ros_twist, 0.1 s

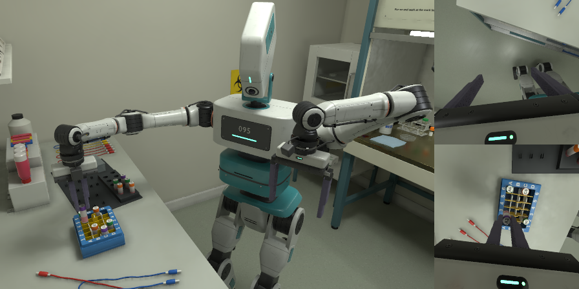R 592 -365 155, 0 0 -100, -90 43 0, 20. L 342 278 280, 0 0 -100, 0 -100 0, 128. Base. Camera 1073 496 781, -76 -50 -41, -56 83 2

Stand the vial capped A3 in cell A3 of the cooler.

right_twist: {linear: {x: 0.000, y: 0.000, z: 0.000}, angular: {x: 0.00, y: 0.00, z: 0.00}}
right_gripper: {position: 0.000}
left_twist: {linear: {x: 0.000, y: 0.000, z: 0.000}, angular: {x: 0.00, y: 0.00, z: 0.00}}
left_gripper: {position: 0.128}
cmd_vel: {linear: {x: 0.000, y: 0.000}, angular: {z: 0.00}}
